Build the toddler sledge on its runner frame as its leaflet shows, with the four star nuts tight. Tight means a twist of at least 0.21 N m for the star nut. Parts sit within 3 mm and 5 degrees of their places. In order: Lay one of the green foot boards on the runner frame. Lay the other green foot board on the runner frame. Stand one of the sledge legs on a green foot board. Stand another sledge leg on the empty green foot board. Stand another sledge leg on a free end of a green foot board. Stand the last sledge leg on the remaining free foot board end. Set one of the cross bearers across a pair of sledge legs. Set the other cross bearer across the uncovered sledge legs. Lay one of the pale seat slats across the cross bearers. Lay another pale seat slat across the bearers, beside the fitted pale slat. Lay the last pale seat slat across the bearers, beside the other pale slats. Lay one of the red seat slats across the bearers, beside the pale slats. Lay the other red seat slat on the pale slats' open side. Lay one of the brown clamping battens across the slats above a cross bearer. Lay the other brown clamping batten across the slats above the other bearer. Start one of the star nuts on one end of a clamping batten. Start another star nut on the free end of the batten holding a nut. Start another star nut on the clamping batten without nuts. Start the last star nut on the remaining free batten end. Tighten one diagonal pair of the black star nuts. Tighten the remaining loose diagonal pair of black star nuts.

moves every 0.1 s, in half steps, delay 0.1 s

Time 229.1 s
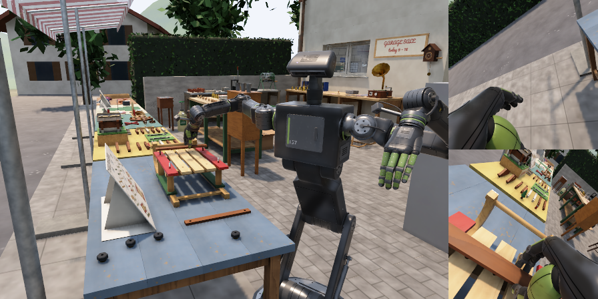C515 R453600660494600503465495594023t515527624i525564626m506564625r490543556l478541551e528545678 L613569441500600500571500571096t515512623i521394624m504394625r487393622l472396602e692561477

R499500497
hold
hold
R501502498499498497500
R501508498501498496500
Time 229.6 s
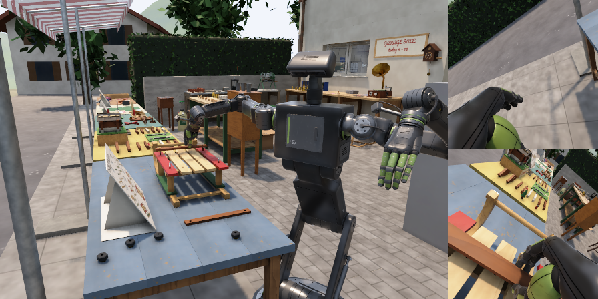C515 R453601660494600503465495594023t515527624i525564626m506564625r490543556l478541551e528545678 L613569441500600500571500571096t515512623i521394624m504394625r487393622l472396602e692561477

R500518500
R498524499
R501520498
R501514498
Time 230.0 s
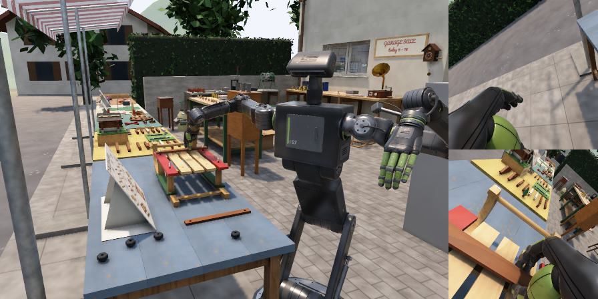C515 R454605660496600503464496593023t515527624i525564626m506564625r490543556l478541551e527545677 L613569441500600500571500571096t515512623i521394624m504394625r487393622l472396602e692561477

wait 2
R498502499
hold
Rt503517495i498490497m500493497
Rt501506499i499497499m500498499
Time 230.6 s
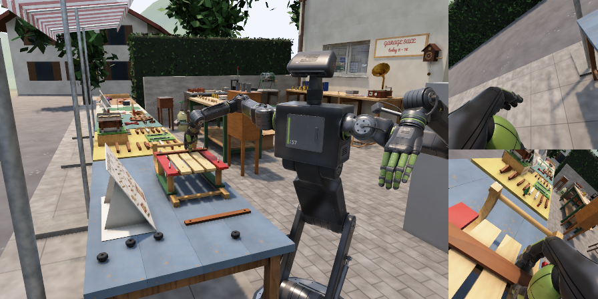C515 R454606660496600503464496593023t515527624i525564626m506564625r490543556l478541551e527546677 L613569441500600500571500571096t515512623i521394624m504394625r487393622l472396602e692561477

Rt500499500i500501500m500501500
Rt500497500i500503500m500503500
Rt500495500i500504500m500504500
Rt500492500i500508499m500507500r500498503l500500503
Rt501492500m500505500r500497504l500499503
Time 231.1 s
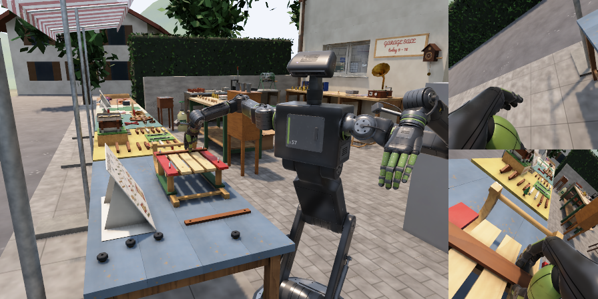C515 R454606660496600503464496593028t514525624i525567626m506568625r490543556l478541551e527546677 L613569441500600500571500571096t515512623i521394624m504394625r487393622l472396602e692561477

Rt501492501i499503500r500499505l501498506
R501500498r500499503l500499503
R501486498t501494501
R499472497r500500502l500500502e503506502
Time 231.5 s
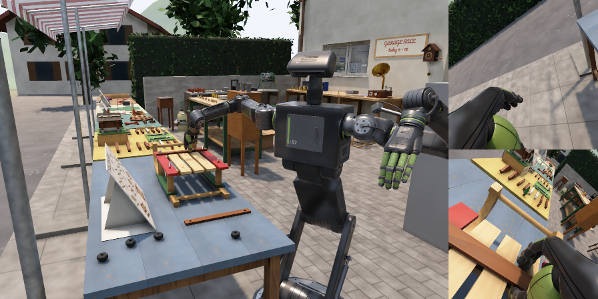C515 R454606660496600503464496593038t515520624i524573625m506573625r490541561l478540556e527546677 L613569441500600500571500571096t515512623i521394624m504394625r487393622l472396602e692561477

R499464494t500502500r500500502e503504502 Le502496501
R501468491500496500500t499505500r500500502
R502480482500486500500r500500502l500500502
R503490471500478500500r500500502
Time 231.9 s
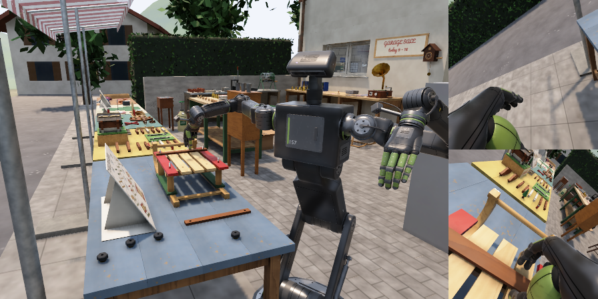C515 R454600659496600503463496593040t515518625i524573626m506573625r490540563l478540558e528546678 L613569441500600500571500571096t515512623i521394624m504394625r487393622l472396602e692561477

R502498456500470500500t500501500r500500502l501500501
R502498449500464500500
R502498449500462500500
R504498450500462500500
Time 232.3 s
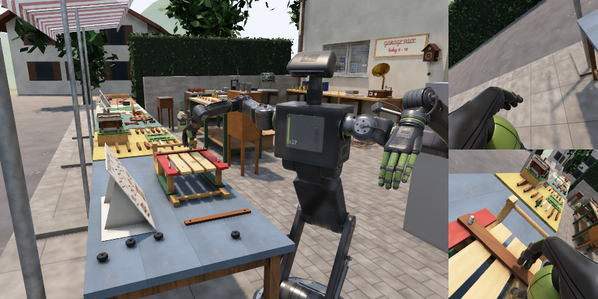C515 R454599651496600502444496583037t515520625i524573626m506573625r490540566l479540559e529545678 L613569441500600500571500571096t515512623i521394624m504394625r487393622l472396602e692561477

R505498448500464500500
R504498447500464500500
R502500446500462500500
R502500446500462500500e502508504
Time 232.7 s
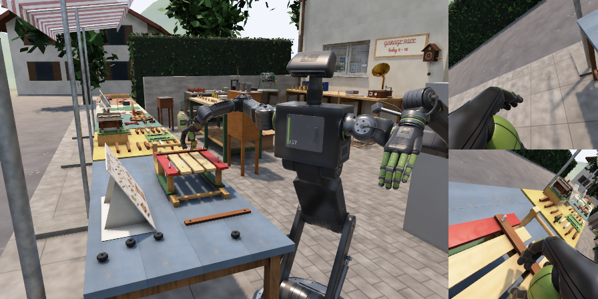C515 R455599640496600501424496565037t515521625i524573626m506573625r490540566l479540559e530545678 L613569441500600500571500571096t515512623i521394624m504394625r487393622l472396602e692561477

R504498447498462499500
R504498447498462499500
R502498449500462500500
R502498449500462500500
